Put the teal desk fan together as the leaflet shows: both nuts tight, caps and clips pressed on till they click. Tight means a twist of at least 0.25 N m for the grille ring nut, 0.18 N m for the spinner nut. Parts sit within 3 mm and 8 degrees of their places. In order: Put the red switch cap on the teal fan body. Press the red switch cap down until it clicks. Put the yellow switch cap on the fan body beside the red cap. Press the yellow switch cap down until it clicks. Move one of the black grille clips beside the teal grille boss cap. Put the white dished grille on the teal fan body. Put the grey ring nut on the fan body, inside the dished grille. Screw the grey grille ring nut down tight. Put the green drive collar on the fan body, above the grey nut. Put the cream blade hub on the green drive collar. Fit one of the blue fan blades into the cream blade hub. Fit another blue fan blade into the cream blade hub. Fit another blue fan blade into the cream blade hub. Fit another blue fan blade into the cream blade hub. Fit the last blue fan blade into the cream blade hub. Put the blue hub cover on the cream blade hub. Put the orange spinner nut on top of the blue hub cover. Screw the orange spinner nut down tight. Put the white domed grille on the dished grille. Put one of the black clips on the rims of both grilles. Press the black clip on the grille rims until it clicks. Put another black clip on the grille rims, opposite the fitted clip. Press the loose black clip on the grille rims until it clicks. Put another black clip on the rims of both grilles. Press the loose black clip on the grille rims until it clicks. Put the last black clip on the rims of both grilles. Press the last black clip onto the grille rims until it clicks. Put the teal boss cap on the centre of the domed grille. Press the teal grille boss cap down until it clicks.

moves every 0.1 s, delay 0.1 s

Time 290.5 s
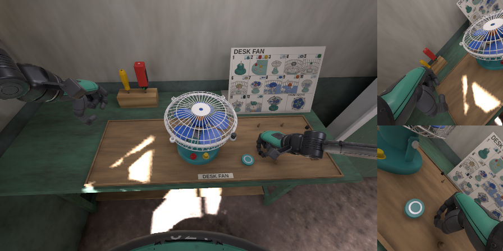C550 R574645337500600500468500595002t515534625i516559626m506543571r490541563l479539557e624544263 L437587331500600500479500402014t518474607i517432608m506457574r490460566l479461559e374537243 E500549

R500489500500502500500m500500497l500500498
R500477501500504500500
R497462504500507500500m500500497r500501498l500501498
R492453506500511500500
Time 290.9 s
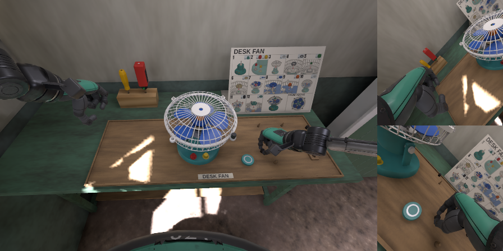C550 R574636338500600500474500596002t515534624i515559626m507544568r490541560l479540555e625541260 L437587331500600500479500402014t518474607i517432608m506457574r490460566l479461559e374537243 E500549

R486449509500513500500e501487499
R482449512500514499500
R477451516500513499500
R473454517499514500500
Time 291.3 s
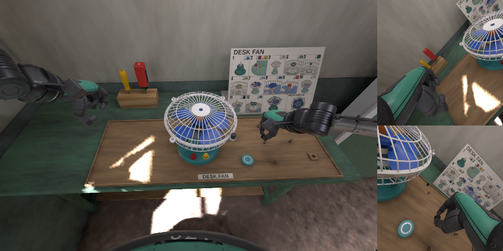C549 R567616343500600501492499600002t515534624i515559626m507544566r490541559l478540554e625537262 L437587331500600500479500402014t518474607i517432608m506457574r490460566l479461559e374537243 E500549

R469456518499514500500
R466459519500514500500e480486537
R463463519500514500500e473483542
R460466520500514500500
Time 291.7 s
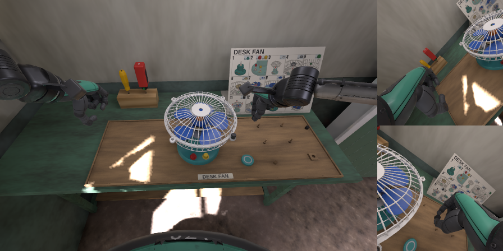C549 R553600350499600500513500599002t515534624i515559626m507544566r490541559l478540554e617532276 L437587331499600500479500402014t518474607i517432608m506457574r490460566l479461559e374537243 E500549

R456470519500513499500
R453474519500513499500
R451480518500514500500e451487540
R450485518500514500500
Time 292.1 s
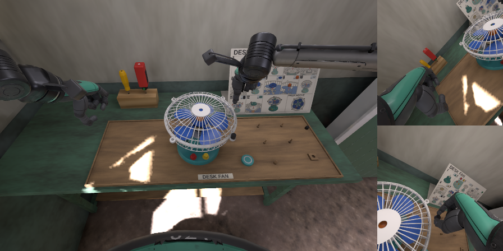C549 R534589357500600499531501595002t515534624i515559626m507544566r490541559l478540554e600526292 L437587331499600500479500402014t518474607i517432608m506457574r490460566l479461559e374537243 E500549

R448490517501514500500
R446495515501513500500
R446502513501513500500
R447508512501514500500e434506518
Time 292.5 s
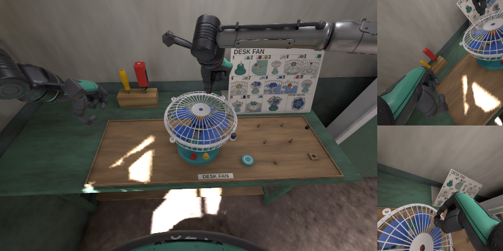C550 R513587363500600500549500587002t515534624i515559626m507544566r490541559l478540554e576526304 L437587331499600500479500402014t518474607i517432608m506457574r490460566l479461559e374537243 E500549

R448513511501514500500
R452517509500512500500
R462517506501510500500
R474514504501507500500i501491497
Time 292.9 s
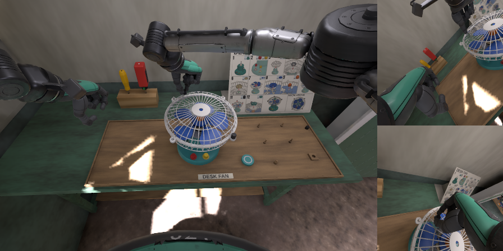C549 R493593367500600499564500577002t515534624i515559626m507544566r490541559l478540554e551532306 L437587331499600500479500402014t518474607i517432608m506457574r490460566l479461559e375537243 E500549

R487508502501504500500
hold
hold
R501500500
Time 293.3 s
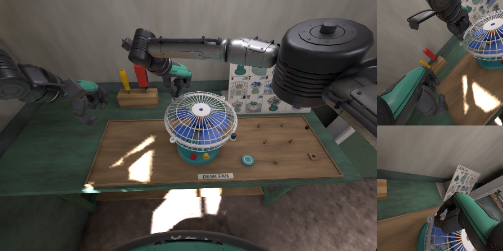C549 R490595368500600500567500574002t515534624i516559626m507544566r490541559l478540554e546534306 L437587331499600500479500402014t518474607i517432608m506457574r490460566l479461559e374537243 E500549

hold
hold
R499500500
R497500501501500500500
R495501501e496506499
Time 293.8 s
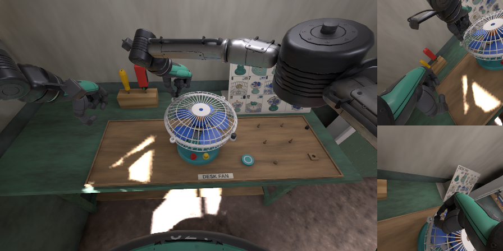C549 R490595368500600500567500575002t515534624i516559626m507544566r490541559l478540554e545534306 L437587331500600500479500402014t518474607i517432608m506457574r490460566l479461559e374537243 E500549

R494501501502500500500e496507499
R494501501e495505499
R496502501e497504499
R498504501e499507499
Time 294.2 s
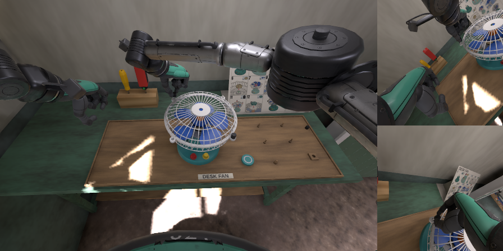C550 R487596368500600502567498575002t515534624i516559626m507544566r490541559l478540554e543536306 L437587331500600500479500402014t518474607i517432608m506457574r490460566l479461559e374537243 E500549

R499506500
R499506500
R500504500
hold
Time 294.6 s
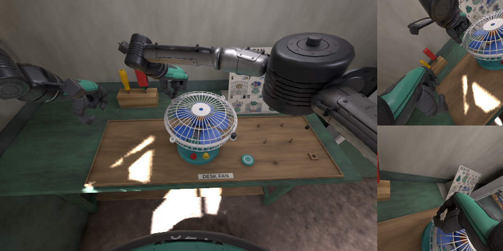C550 R487598368500600502567498575002t515534624i516559626m507544566r490541559l478540554e543538305 L437587331500600500479500402014t518474607i517432608m506457574r490460566l479461559e374537243 E500549

hold
Rt500506499i501494498
Rt500503499i500497499
Rt500499500i500501500
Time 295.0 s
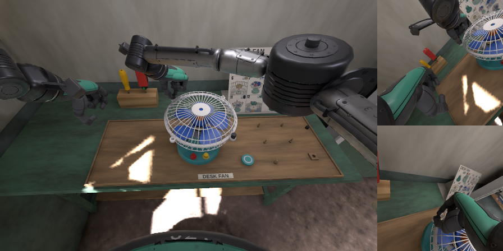C550 R487598368500600502567498575003t515533625i516559626m507544566r490541559l478540554e543538305 L437587331500600500479500402014t518474607i517432608m506457574r490460566l479461559e374537243 E500549

hold
Rt500499500i500502500
Rt500498500i499502500
Rt500496500i499505500
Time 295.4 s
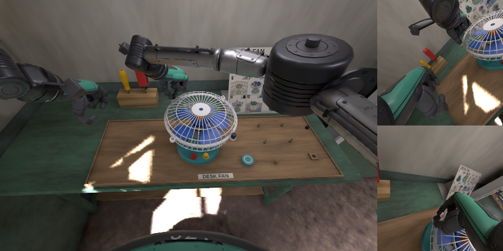C550 R487598368500600502567498575005t515532625i516561626m507544566r490541559l478540554e543538305 L437587331500600500479500402014t518474607i517432608m506457574r490460566l479461559e374537243 E500549

Rm500499503r500500502l500500502
Rt501499500i500503500m500498504
Rm500498504
Ri500499500m500500502r500500502l500500502
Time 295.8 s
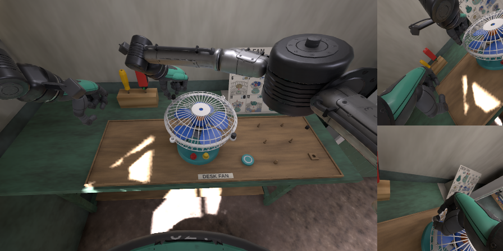C550 R487598368500600502567498575010t515529625i515565626m507542569r490541561l478540555e543538305 L437587331500600500479500402014t518474607i517432608m506457574r490460566l479461559e374537243 E500549

R500497500m500500502
R500494499r499500502e502502500
R500493499499500501500m500500502r499500502l500500502e503504500
R501494499t500503500i501496500m499502503r500499503l501499503e504504500
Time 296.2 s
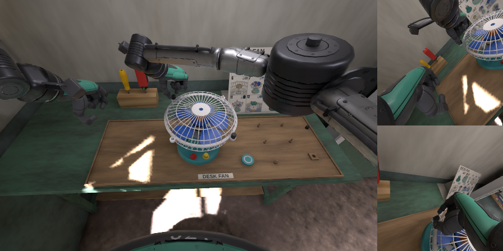C550 R487597368500600502567498575009t515529625i515564626m507542572r490541563l478540557e543539305 L437587331500600500479500402014t518474607i517432608m506457574r490460566l479461559e374537243 E500549

R501496500499500500500t500506500i501492500r500499503
hold
R500500500499500500500t500506499i501492499
R500501500499500500500t500505500i501493499
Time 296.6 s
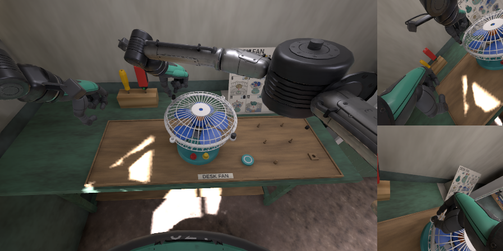C550 R487595368500600501567499575001t515535625i516557626m506544574r490540566l479539560e543539305 L437587331500600500479500402014t518474607i517432608m506457574r490460566l479461559e374537243 E500549

Rt500505500
R500501499
R501503500t500505500
R501505500t500505498i501495498m500500499
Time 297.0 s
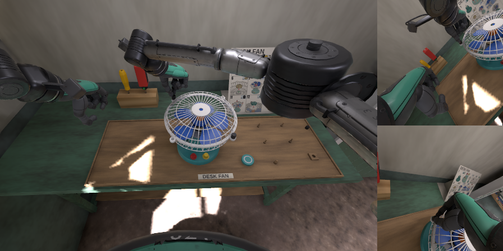C550 R487596368500600500566500575000t515539625i517552626m506544574r490540566l479539560e543539305 L437587331500600500479500402014t518474607i517432608m506457574r490460566l479461559e374537243 E500549

R500506500t501511496i502489496m500500497r500500498l500500498
R500507500t501515494i502484494r500500497
R499509500t500509497i501490497m501500497l501500497
R499510499t501507498i502492497m501500497r500500497
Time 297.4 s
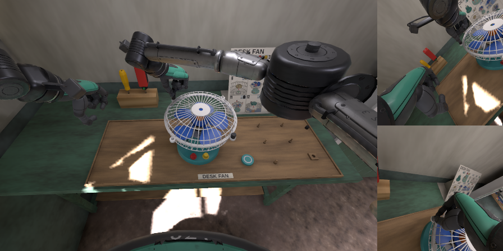C549 R487597369500600501567500575000t515541624i517551625m506544572r490540564l479539558e543540306 L437587331499600500479500402014t518474607i517432608m506457574r490460566l479461559e374537244 E500549

R500510499m500500497l500500498
Rr500501498l500501498
R500509500t500504499i500497499m500500501r500501500l500501500
Rm500500502r500500502l500500501
